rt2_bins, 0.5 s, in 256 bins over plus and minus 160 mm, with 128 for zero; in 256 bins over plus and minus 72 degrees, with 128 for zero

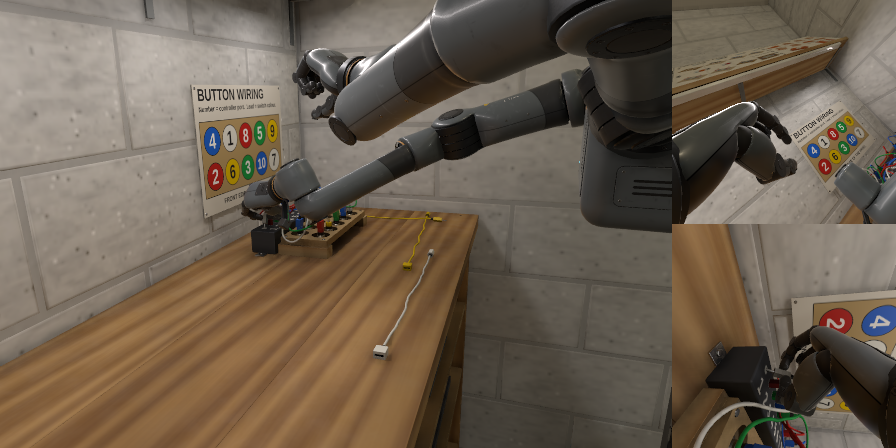R 797 -89 939, 28 -69 -66, 96 20 20, 0, tips 16 34 107, 25 56 109, 6 45 63, -14 43 57. L 538 124 1213, 71 -41 -57, -49 29 -82, 12, tips 17 -27 123, 25 -66 125, 6 -43 74, -13 -40 66. Base. Camera 152 840 1226, 42 -87 -27, -90 -43 -2

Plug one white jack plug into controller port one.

0 126 136 127 149 136 130 255 129 134 125 128 124 125 128 128 128 128 128 128 128 128 128 128 128 128 223 128 128 128 128 128 128 128 128 128 128 128 128 128 128 128
